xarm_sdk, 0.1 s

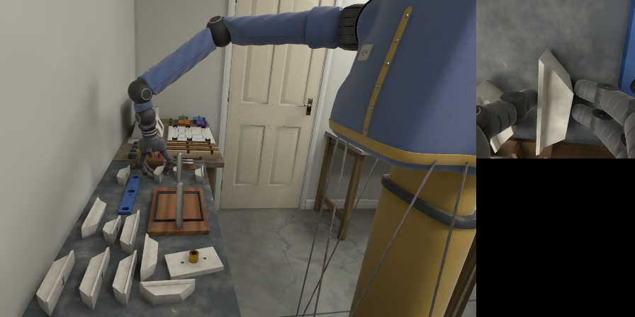R 716 -542 36, -18 -17 -97, 98 -16 -15, 38, tips 0 -30 177, 15 30 178, -15 30 178. Camera 671 725 551, -22 -92 -33, -97 20 9
arm.set_servo_cartesian([715.8, -542.2, 36.0, -171.3, 11.4, 82.5])
arm.set_gripper_position(214)
arm.move_thumb(0.0, -30.5, 176.7)
arm.move_index(15.2, 30.4, 177.7)
arm.move_middle(-15.2, 30.4, 177.7)

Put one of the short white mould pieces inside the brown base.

arm.set_servo_cartesian([715.7, -542.3, 36.0, -171.3, 11.4, 82.5])
arm.set_gripper_position(170)
arm.move_thumb(0.0, -25.5, 176.7)
arm.move_index(15.2, 26.4, 177.7)
arm.move_middle(-15.2, 26.4, 177.7)
